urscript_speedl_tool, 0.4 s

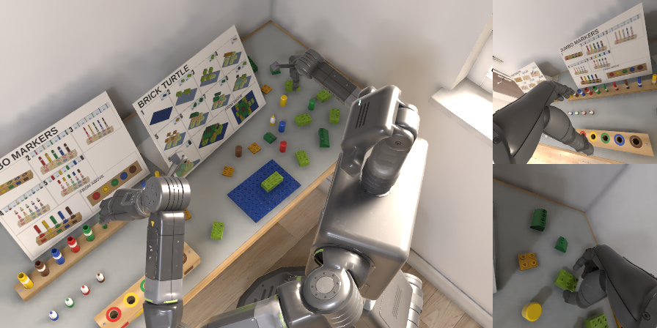R 212 1417 1232, 0 100 0, -9 0 100, 27, tips 15 17 125, 15 76 126, 6 43 74, -10 40 66, -22 39 60. L -212 1120 556, 0 100 0, 95 0 -32, 96, tips 15 12 123, 21 -106 124, 4 -106 125, -13 -107 122, -28 -104 102. Base. Camera 1455, 3 85 53, 100 -4 0

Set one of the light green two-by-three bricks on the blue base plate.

speedl(in_tool([0.001, -0.001, 0.032, 0.00, 0.00, 0.00]), a=5) # right
rq_move(210) # right
set_thumb([0.000, 0.010, 0.000]) # right
set_index([0.000, -0.014, 0.000]) # right
set_middle([0.000, 0.000, 0.000]) # right
set_ring([0.000, 0.000, 0.000]) # right
set_little([0.000, 0.000, 0.000]) # right
speedl(in_tool([0.000, 0.000, 0.000, 0.00, 0.00, 0.00]), a=5) # left
rq_move(0) # left
set_thumb([0.000, 0.000, 0.000]) # left
set_index([0.000, 0.000, 0.000]) # left
set_middle([0.000, 0.000, 0.000]) # left
set_ring([0.000, 0.000, 0.000]) # left
set_little([0.000, 0.000, 0.000]) # left
set_base([0.000, 0.000, 0.000])
